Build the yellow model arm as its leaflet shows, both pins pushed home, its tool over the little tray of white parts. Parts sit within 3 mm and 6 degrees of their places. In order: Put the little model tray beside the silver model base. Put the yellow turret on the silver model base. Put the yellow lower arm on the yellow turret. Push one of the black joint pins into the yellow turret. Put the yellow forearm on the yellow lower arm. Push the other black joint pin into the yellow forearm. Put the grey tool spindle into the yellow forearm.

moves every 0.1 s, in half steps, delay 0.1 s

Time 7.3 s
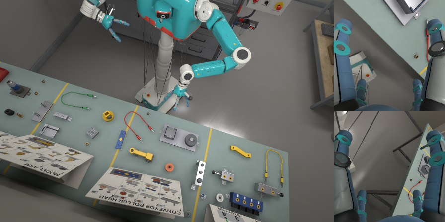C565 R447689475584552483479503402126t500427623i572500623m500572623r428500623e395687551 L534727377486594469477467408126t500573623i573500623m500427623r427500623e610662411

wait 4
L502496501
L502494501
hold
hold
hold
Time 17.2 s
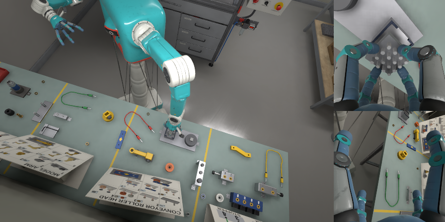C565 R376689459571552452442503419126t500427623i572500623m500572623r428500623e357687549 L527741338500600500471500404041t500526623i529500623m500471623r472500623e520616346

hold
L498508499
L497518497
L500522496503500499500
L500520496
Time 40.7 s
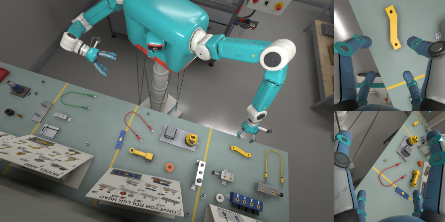C565 R437689410584552482477503403126t500427623i572500623m500572623r428500623e386687487 L635725325521594474514471406073t500543623i543500623m500457623r457500623e612608366

hold
L500504496496484505500 B500500500
L502510494493468510500
L504516495490452513500
L505520493487442516500
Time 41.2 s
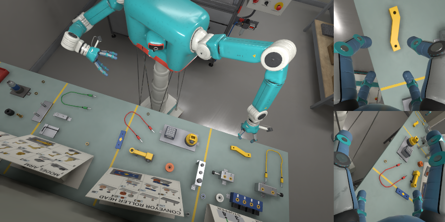C565 R438689411584552482477503403126t500427623i572500623m500572623r428500623e386687487 L636727325521594474531468410073t500543623i543500623m500457623r457500623e613609366

L503522488486436518500
L502522490486434518500
L504520491485434520500
L503518493485434520500
L503518493486434518500
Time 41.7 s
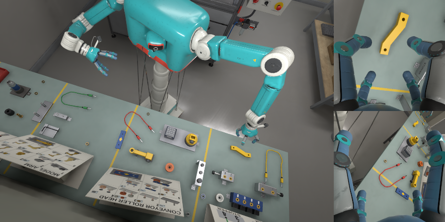C565 R437689411584552482477503403126t500427623i572500623m500572623r428500623e386687487 L637733322520595474581469450073t500543623i543500623m500457623r457500623e617616365

L503518493486434518500
L504516491486434518500
L504516491486434518500
L504516491486434518500
L504516491485434520500
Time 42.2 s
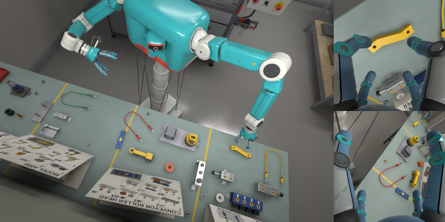C565 R437689411584552482477503403126t500427623i572500623m500572623r428500623e386687487 L637739320520595475598483512073t500543623i543500623m500457623r457500623e618622363

L504514491486434518500
L504516491486434518500
L504516491486434518500
L506516492486434518500
L505516489486434518500
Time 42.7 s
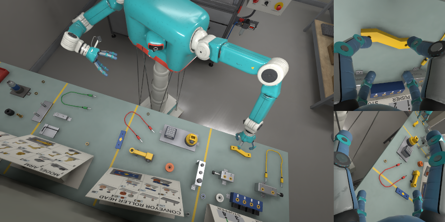C565 R437689410584552482477503403126t500427623i572500623m500572623r428500623e386687487 L638744317519595475572503569073t500543623i543500623m500457623r457500623e619627361

L505518489486434518500
L507518490486434518500
L506520492486434518500
L506522492487436516500
L505524493487440514500
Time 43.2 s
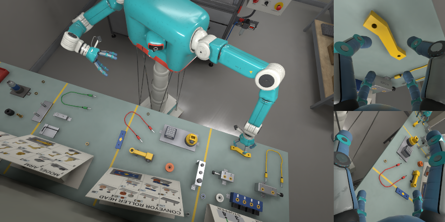C565 R437689410584552482477503403126t500427623i572500623m500572623r428500623e386687487 L639750314519595476516522596073t500543623i543500623m500457623r457500623e620634360

L504524495491454511500
L504518495494472508500
L503510497496486505500
hold
hold
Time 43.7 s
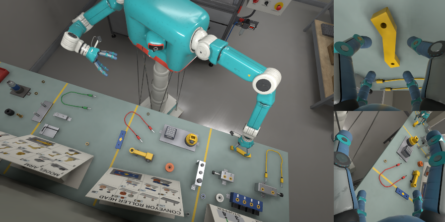C565 R437689410584552482477503403126t500427623i572500623m500572623r428500623e386687487 L640755313519595476484528595073t500543623i543500623m500457623r457500623e620640359

hold
L503502499506500502500t500495500i495500500m500505500r505500500
L503506497510500507500
L503508497513502510500t500495500i495500500m500505500r505500500
L505514493520502515500t500495500i495500500m500505500r505500500
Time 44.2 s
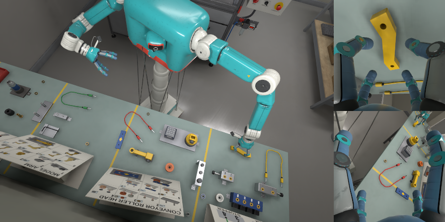C565 R437689410584552482477503403126t500427623i572500623m500572623r428500623e386687487 L641756313516597480483522596065t500539623i539500623m500460623r461500623e620642359

L506522492526500522500t500495500i495500500m500505500r505500500
L503522493524500521500t500495500i495500500m500505500r505500500
L502520494519502517500t500495500i494500500m500506500r505500500
L502524496511502509500t500495500i494500500m500506500r505500500
L500530500t500495500i494500500m500506500r505500500
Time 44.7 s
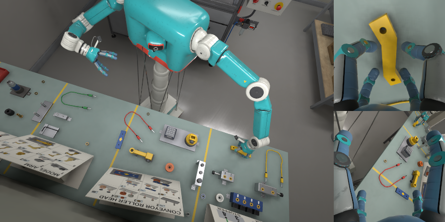C565 R437689410584552482477503403126t500427623i572500623m500572623r428500623e386687487 L641762311500600499482500598051t500532623i532500623m500467623r467500623e620657359

L500522500500500500500t500495500i494500500m500506500r505500500
Lt500495500i494500500m500506500r505500500
L502498501500500500500t500495500i494500500m500506500r505500500
Lt500495500i494500500m500506500r505500500
Lt500499500i499500500m500506500r505500500
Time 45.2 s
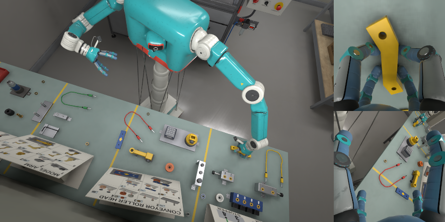C565 R437689411584552482477503403126t500427623i572500623m500572623r428500623e386687487 L641766311499600500483500598036t500525623i525500624m500475624r474500623e619664359

Lt500497499i494500498m500505498r505500498
Lt500488495i482500492m500517492r517500493
Lt500479490i471500484m500527484r527500485
Lt500477487i468500480m500531480r531500481
Lt500478488m500530482r530500482
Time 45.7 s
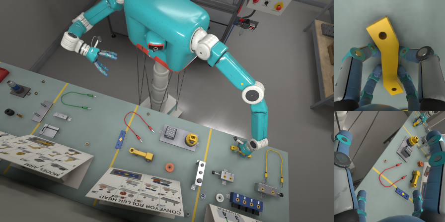C565 R437689410584552482477503403126t500427623i572500623m500572623r428500623e386687487 L641766311499600500483499598030t500522623i521500623m500479622r477500622e619664359

L500496500i470500481r529500483
L500480500498500499500t500479489
L500458500492500499500
L497446501479498498500e517412505
Re500500500 L488442503467496497500e515396511
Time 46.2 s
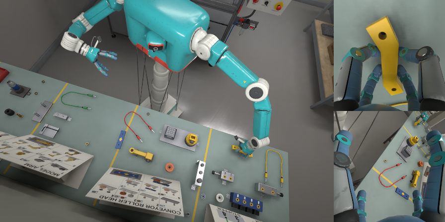C565 R437689410584552482477503403126t500427623i572500623m500572623r428500623e386687487 L641761310500600496482504598030t500522622i521500623m500479622r478500622e620658360

L479442504458492495500e513402516
L469448502456492497500e506418518
L469460502461494499500
L473474502472494499500
L478478501476496501500
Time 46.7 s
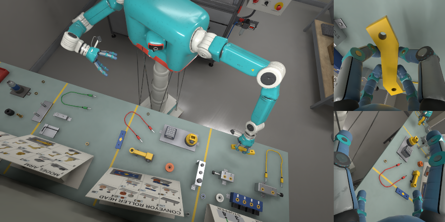C565 R437689411584552482477503403126t500427623i572500623m500572623r428500623e386687487 L635748311505592461476539589030t500522622i521500623m500479622r478500622e623635364

L475478502475496502500e502482510
L464474504468494504500e494480500
L443468502459494509500e489484491
L437466506455492514500e495494496
L431466508454494517500e507510505
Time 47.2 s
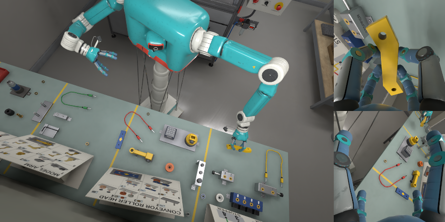C565 R437689410584552482477503403126t500427623i572500623m500572623r428500623e386687487 L624741311504577436470562572030t500522622i521500623m500479622r478500622e622630364

L430468512456494523500e518524514
L423468513458496528500e526536522
L418468515462498534500
L412468517463498541500
L410470518469498548500
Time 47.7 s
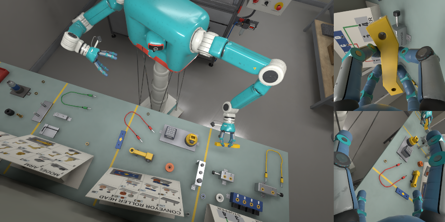C565 R437689410584552482477503403126t500427623i572500623m500572623r428500623e386687487 L602732313492546412448574543030t500522622i521500623m500479622r478500622e627636368

L408472522476500553500
L409472525482502558500
L410472527488502560500
L414474529493502562500
L416478530496500566500
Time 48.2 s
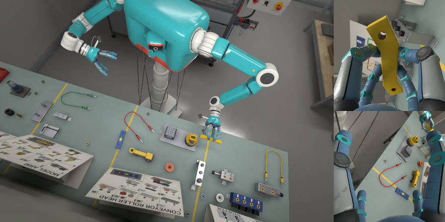C565 R437689410584552482477503403126t500427623i572500623m500572623r428500623e386687487 L577724319476520405415543531030t500522622i521500623m500479622r478500622e634653378

L424482531500500567500
L430486531503500569500
L442494530504498567500
L455502524505496561500
L474512515504498543500
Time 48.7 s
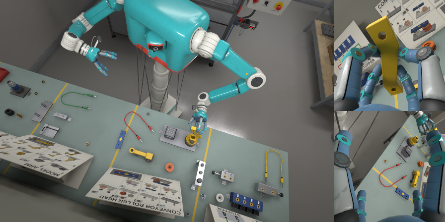C565 R437689411584552482477503403126t500427623i572500623m500572623r428500623e386687487 L558720327470504405406484529030t500522622i521500623m500479622r478500622e633675389

L489518506502498525500
L499514502502500512500
hold
hold
hold
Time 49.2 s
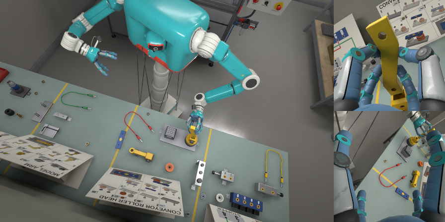C565 R437689410584552482477503403126t500427623i572500623m500572623r428500623e386687487 L556723328471500404410467528030t500522622i521500623m500479622r478500622e630683393

L502506501
L506514500497502501500
L507518499
L504516500499502502500
L502514501
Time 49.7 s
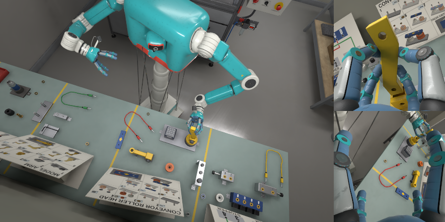C565 R437689411584552482477503403126t500427623i572500623m500572623r428500623e386687487 L557727328470499405410467529030t500522622i521500623m500479622r478500622e630684394

L500514500
L500508500
hold
hold
L501512503
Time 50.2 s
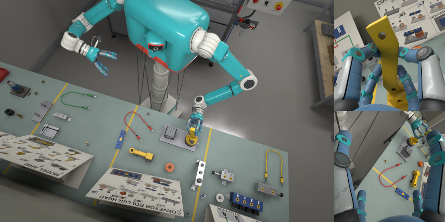C565 R437689411584552482477503403126t500427623i572500623m500572623r428500623e386687487 L557729328469499405410467529030t500522622i521500623m500479622r478500622e629686394

L501526503
L500530500
L500526500
L499514502
hold
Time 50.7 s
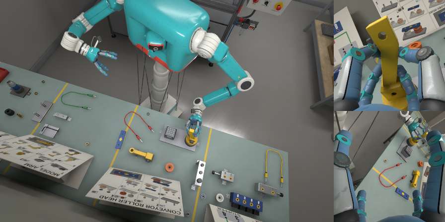C565 R437689411584552482477503403126t500427623i572500623m500572623r428500623e386687487 L557736328469498405410467529030t500522622i521500623m500479622r478500622e627690395

hold
Lt500479488i470501481r529501483
Lt500484492i476501487m501523488r523501488
L501500503500500500500t500494498i491500497m500508497r508500497
L501498503t500501500i501500500m500499500r499500500
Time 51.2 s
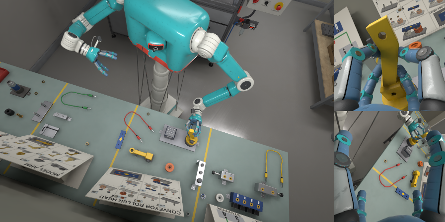C565 R437689411584552482477503403126t500427623i572500623m500572623r428500623e386687487 L557736328469498405410467529030t500522622i521500623m500479623r478500622e627690395

Lt500502500i502500500m500498500r498500500
Lt500503500i503500500m500497500r497500500
L501498503t500504500i503500500m500496500r496500500
L502496505t500510500i511500500m500489500r490500500
L506496516i511500499m500489500
